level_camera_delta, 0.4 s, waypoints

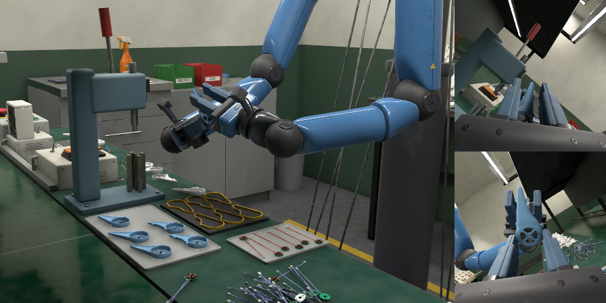R -41 213 1169, 42 -38 -82, -75 37 -55, 39. L -54 155 1149, -75 -30 59, 65 -51 57, 30. Base. Camera 426, 0 24 97, 100 -1 0

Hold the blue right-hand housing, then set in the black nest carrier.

R500500500500500500490 L511496480490501502490 B500500500
